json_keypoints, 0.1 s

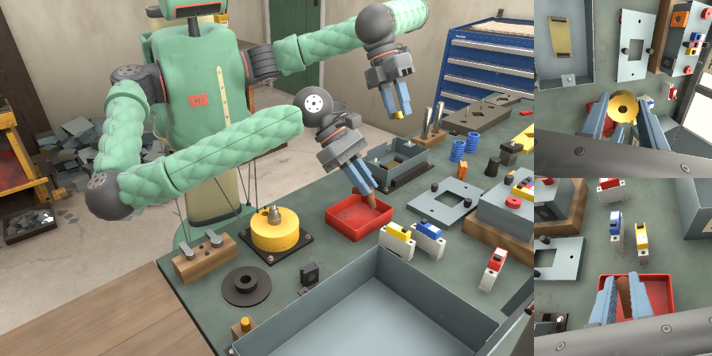R 874 145 99, 64 29 -71, 41 -91 0, 17. L 773 298 201, 51 5 -86, 86 4 51, 35. Base. Camera 1376 -283 539, -78 31 -54, 40 91 -6
{"right": {"points": [796.7, 110.6, 184.0, 866.1, 162.2, 98.8, 881.2, 128.5, 98.7]}, "left": {"points": [712.1, 292.8, 303.5, 796.9, 299.7, 214.5, 750.1, 297.3, 186.5]}, "base": [0.0, 0.0, 0.000]}

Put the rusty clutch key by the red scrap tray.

{"right": {"points": [829.7, 131.4, 183.0, 902.8, 175.3, 97.9, 911.1, 156.7, 97.9]}, "left": {"points": [711.9, 293.0, 303.7, 792.6, 299.6, 212.3, 754.2, 297.7, 189.3]}}
